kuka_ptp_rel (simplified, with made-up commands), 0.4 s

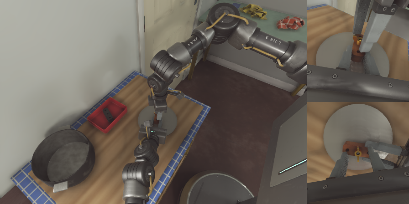R joints 102 2 -114 83 -68 15 130, 548 -44 73, 0 0 -100, -66 75 0, 45. L joints 51 33 -76 103 -17 -7 -122, 538 -18 48, 33 -88 -34, -94 -35 0, 26. Torso joints 679. Base. Camera 339 349 706, 32 -54 -78, -85 -53 2

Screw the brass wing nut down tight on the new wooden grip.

R: PTP_REL {A1 4.18, A2 -1.60, A3 -7.40, A4 1.96, A5 8.06, A6 3.98, A7 -39.59}
L: PTP_REL {A1 0.09, A2 0.02, A3 0.04, A4 0.13, A5 -0.08, A6 -0.11, A7 0.12}
L: GRIP(0.0)
SET_torso({t1 -1.0})
